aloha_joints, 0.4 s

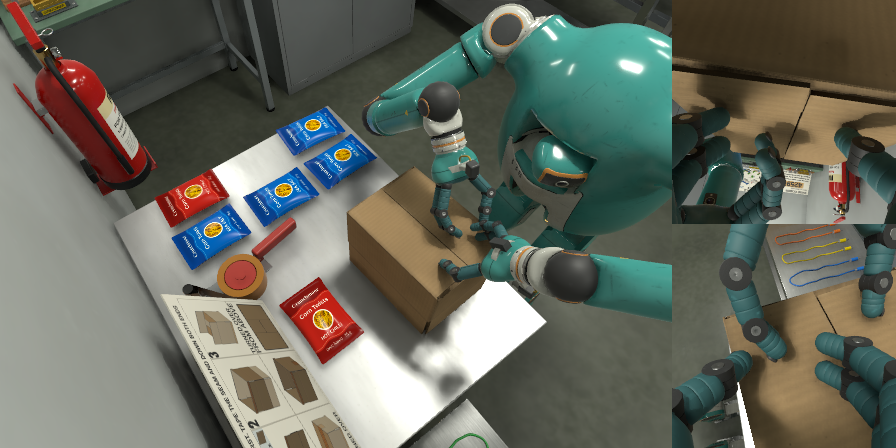R joints 62 32 -20 131 73 -94 97, 373 19 239, 15 69 -70, 98 -22 0, 45, tips 0 -32 145, 12 30 147, -12 30 147. L joints 129 75 -115 120 -32 29 41, 415 51 232, 3 -71 -70, 99 12 -8, 75, tips 0 46 146, 12 -46 146, -12 -47 147. Torso joints 454. Base. Camera 807 260 987, -26 -45 -86, -82 57 -4
[2.255, 1.301, -2.006, 2.102, -0.565, 0.513, 0.715, 0.60, 0.000, 0.046, 0.146, 0.012, -0.046, 0.146, -0.012, -0.047, 0.147, 1.081, 0.553, -0.357, 2.295, 1.281, -1.634, 1.699, 0.35, 0.000, -0.032, 0.145, 0.012, 0.030, 0.147, -0.012, 0.030, 0.147, 0.454, 0.000, 0.000, 0.000]

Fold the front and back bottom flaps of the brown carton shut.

[2.240, 1.286, -2.011, 2.095, -0.568, 0.514, 0.710, 0.67, 0.000, 0.054, 0.146, 0.012, -0.048, 0.147, -0.012, -0.048, 0.147, 1.092, 0.569, -0.330, 2.294, 1.312, -1.644, 1.698, 0.36, 0.000, -0.031, 0.145, 0.012, 0.031, 0.146, -0.012, 0.030, 0.147, 0.453, 0.000, 0.000, 0.000]
